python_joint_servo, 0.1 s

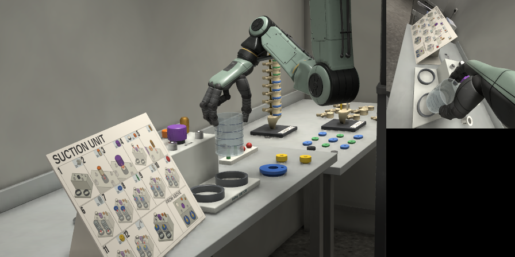R joints 46 -12 127 40 -108 -73, 352 -103 206, 1 0 -100, 74 67 1, 73, tips 19 10 148, 30 103 150, 8 103 150, -13 51 67. Torso joints 818. Base. Camera -186 1564 568, 35 -91 -22, -93 -35 -4
arm.servo_j([0.808, -0.214, 2.214, 0.695, -1.885, -1.279])
arm.gripper.move(0.073)
arm.move_thumb(0.019, 0.010, 0.148)
arm.move_index(0.030, 0.103, 0.150)
arm.move_middle(0.008, 0.103, 0.150)
arm.move_ring(-0.013, 0.051, 0.067)
torso.move(0.818)
base.move(0.000, 0.000, 0.000)

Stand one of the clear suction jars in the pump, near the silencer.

arm.servo_j([0.796, -0.211, 2.094, 0.685, -1.854, -1.435])
arm.gripper.move(0.059)
arm.move_thumb(0.020, 0.022, 0.149)
arm.move_index(0.030, 0.098, 0.150)
arm.move_middle(0.008, 0.095, 0.149)
